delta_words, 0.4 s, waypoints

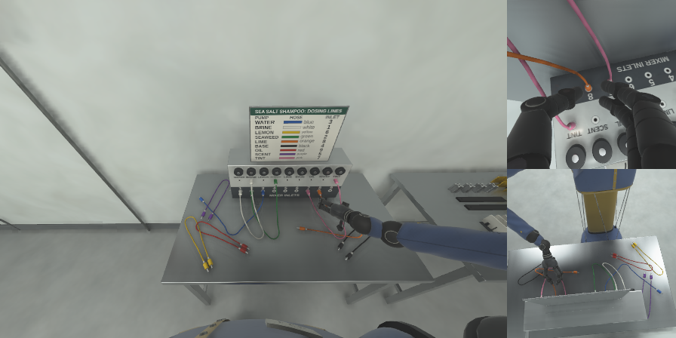R 400 772 544, -10 61 79, -96 -26 8, 28, tips 0 -26 176, 15 25 178, -15 25 178. Base. Camera 1748, 0 68 73, 100 1 0

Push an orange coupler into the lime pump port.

R left 36 up 26 near 36 ccw 25 open 1t500500500i500500500m500500500 B500500500
